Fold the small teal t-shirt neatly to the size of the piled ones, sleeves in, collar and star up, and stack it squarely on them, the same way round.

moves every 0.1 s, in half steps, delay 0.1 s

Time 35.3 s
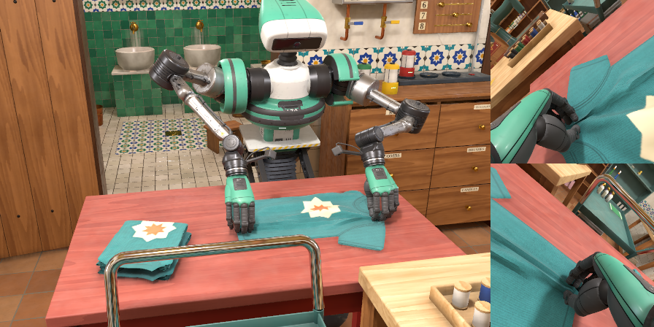C521 R503655538500600500518500402010t516537623i521562624m504563624r488560622l472562609e445562612 L592655553500600500482500598006t516460621i520440624m504438624r488440622l473438609e642609645

Rt501514495i499492498m500495499 Lt502485493i500509497m500505498r500502500l500502500
Rt502517492i499489496m500494498 Lt501486494i500509497m500505499r500502500l500502500
Rt502518492i500488496m500494498r500498500l501499500 Lt502485494i500510497m500505499
Rt503519491i500486495m501494498l500498500 Lt502483492i499512496m500506498r500502500l500502500
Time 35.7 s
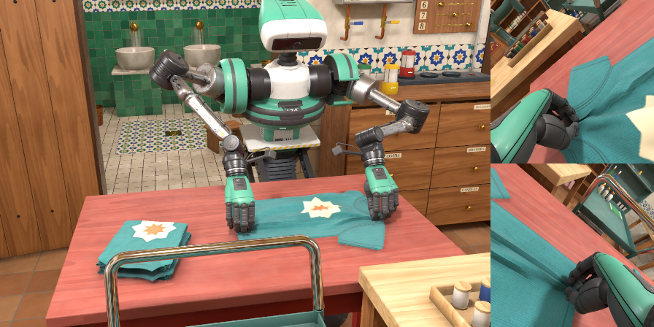C521 R503655538500600500518500402001t516543621i521560624m504559624r488557622l472559609e445562612 L592655554500600500482500598000t517455621i521442624m504442624r488443622l473441609e642609645

Rm501494498 Lt502482491i499513495m500506498r500502500l500502500
Rt502520491m501493498r500498500l500498500 Lt502481491i499514495m501507498r500502500l500502500
Rt502520490i499485495 Lr500502500
Rt502521490m500492497 Ll500501500
Rr500499500l500499500 Lt502480490i500515494m500507497r500502500l500502500
Ri499484494m500492497r500499500
Rt502522490m500491497r500498500l500498500
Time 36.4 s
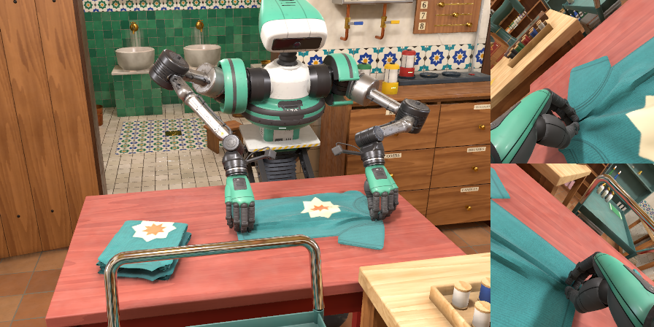C521 R503655538500600500518500402000t516543622i521559625m504558625r488555622l472556609e445562612 L592655554500600500482500598000t517455621i522442625m504445624r488447622l472444609e642609645

Lt502480490l500501500
Rt502523489i499484494 Li498516494r500501500
Ri498483493m501491496r500499500l500499500
Lt502480490
Lm500504499
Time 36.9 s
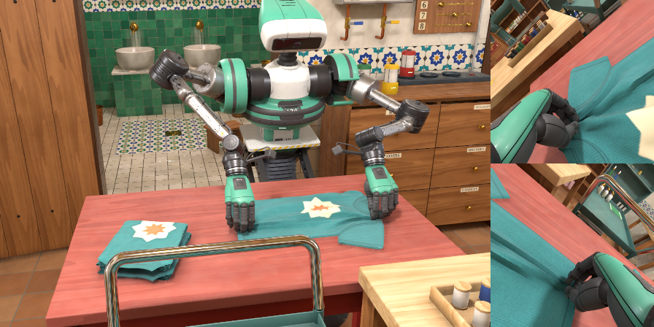C521 R503655538500600500518500402000t516544622i521559625m504558625r488553622l472555609e445562612 L592655554500600500482500598000t516451620i521444625m504447622r488448622l472445609e642609645

Ll500501500
Li499515494r500501500
R500500500 L500500500m501503499l500501500
R499496504 L499496504
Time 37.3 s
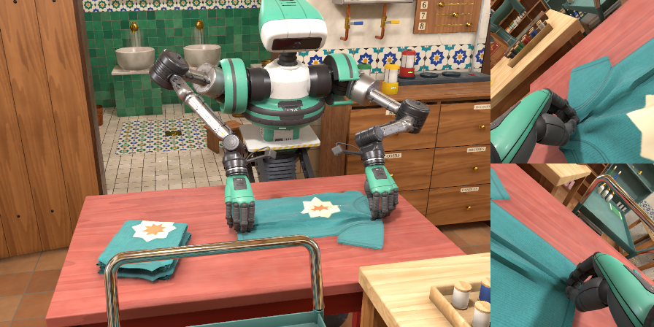C521 R503655538500600500518500402000t516544622i519559625m504557625r488553622l472554609e445562612 L592655554500600500482500598000t515448619i521444625m504449623r488448622l472446609e642609645

R499490508502500500500 L499490508502500500500l500501500
R498482512 L498482510m500503499
R498476514502500500500 L498476512502500500500r500501500
R498476514504500501500 L498476514504500501500i498516494
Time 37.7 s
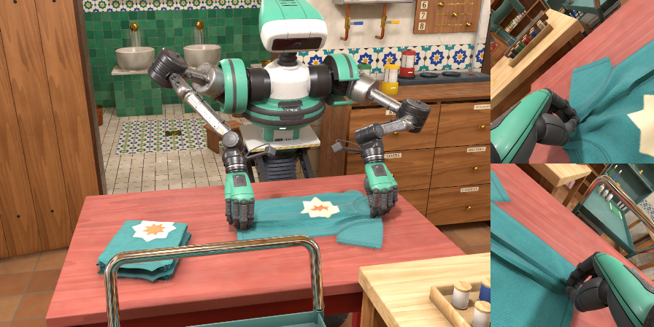C521 R503653540500600501518501402000t515544622i519559625m504557625r488553622l472554609e444561613 L592652555500600501482499598000t515448619i522444625m504449623r488449622l472447609e642608645

R496478512 L498478514
R498482510504500501500 L498480510502500500500t503485492
R499486508 L499484508502500500500i499517493l500501500
R499490504 Lm500503499
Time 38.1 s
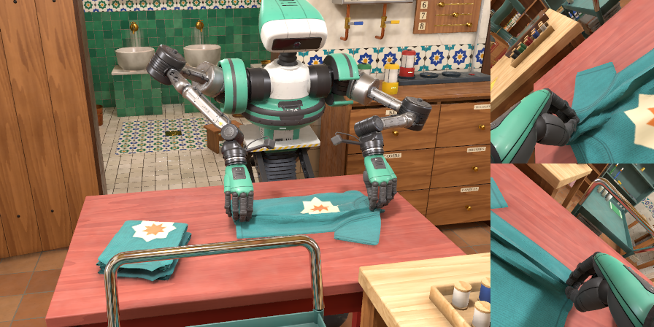C521 R502648542500600504518503402000t515544622i519559625m504557625r488553622l472554609e442558616 L591648558500600503482497598000t515448619i520444625m504450623r488449622l472447609e643606645

hold
Lr500501500
R500500500 Lt504484492
hold
Lm501503498
L498498500t504484491i500518492m501504498l500501500
